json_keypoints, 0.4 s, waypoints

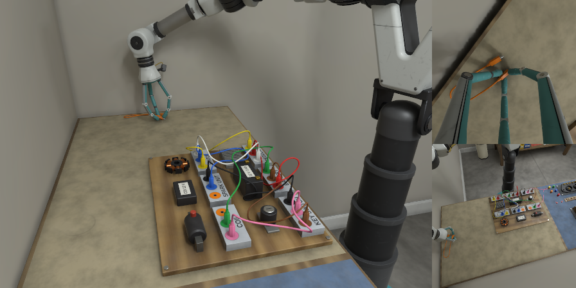R 338 -751 4, -14 7 -99, 13 99 5, 14, tips 0 -11 200, 14 9 198, -10 7 200. Base. Camera 785 384 474, -48 -76 -44, -85 53 0
{"arm": {"points": [354.9, -758.9, 122.4, 336.2, -768.1, 3.0, 340.6, -733.9, 4.7], "thumb": [0.0, -11.2, 199.6], "index": [14.4, 9.1, 198.2], "middle": [-10.5, 7.1, 199.5]}, "base": [0.0, 0.0, 0.000]}

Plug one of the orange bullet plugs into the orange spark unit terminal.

{"arm": {"points": [356.5, -758.6, 135.9, 338.0, -761.5, 16.9, 340.5, -741.7, 17.7], "thumb": [0.0, -5.5, 198.0], "index": [14.4, 7.8, 198.3], "middle": [-5.6, 2.9, 197.6]}, "base": [0.1, -0.6, 0.000]}
